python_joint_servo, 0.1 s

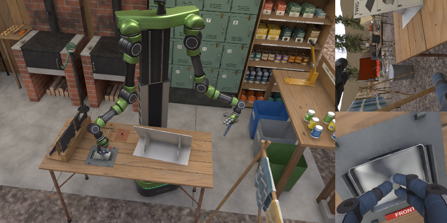R joints 63 0 75 30 -90 62, 273 -508 40, -8 -9 -99, -62 -78 12, 1, tips 0 -6 144, 12 12 146, -12 12 146. L joints 59 11 64 32 -92 -119, 413 419 159, 53 -81 -24, -14 20 -97, 126, tips 0 75 145, 12 -74 147, -12 -74 147. Torso joints 827. Base. Camera 1674 -557 1565, -72 28 -64, 33 94 4
right.servo_j([1.095, 0.005, 1.310, 0.520, -1.577, 1.079])
right.gripper.move(0.001)
right.move_thumb(0.000, -0.006, 0.144)
right.move_index(0.012, 0.012, 0.146)
right.move_middle(-0.012, 0.012, 0.146)
left.servo_j([1.023, 0.191, 1.118, 0.557, -1.608, -2.082])
left.gripper.move(0.126)
left.move_thumb(0.000, 0.075, 0.145)
left.move_index(0.012, -0.074, 0.147)
left.move_middle(-0.012, -0.074, 0.147)
torso.move(0.827)
base.move(0.000, 0.000, 0.000)

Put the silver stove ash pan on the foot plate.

right.servo_j([1.096, 0.009, 1.290, 0.520, -1.562, 1.070])
right.gripper.move(0.000)
right.move_thumb(0.000, 0.000, 0.141)
right.move_index(0.012, 0.005, 0.144)
right.move_middle(-0.012, 0.006, 0.144)
